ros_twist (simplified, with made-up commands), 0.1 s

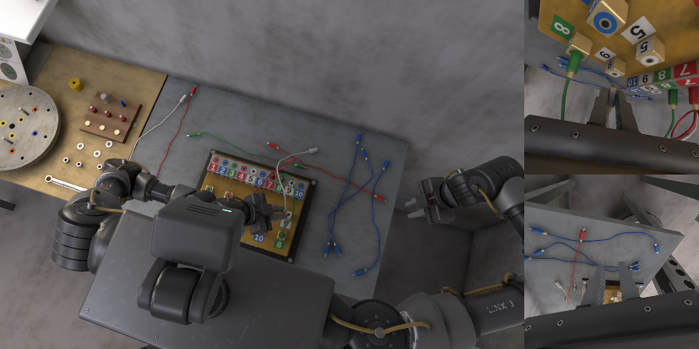R 412 -381 197, -13 28 -95, -91 -42 0, 21. L 309 -40 109, 37 -64 -68, 87 50 0, 13. Base. Camera 83 -101 1238, 27 13 -95, 32 -95 -4

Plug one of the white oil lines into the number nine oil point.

right_twist: {linear: {x: 0.000, y: 0.000, z: 0.000}, angular: {x: 0.00, y: 0.00, z: 0.00}}
right_gripper: {position: 0.021}
left_twist: {linear: {x: 0.015, y: -0.020, z: -0.030}, angular: {x: 0.00, y: 0.00, z: 0.00}}
left_gripper: {position: 0.000}
cmd_vel: {linear: {x: 0.000, y: 0.000}, angular: {z: 0.00}}
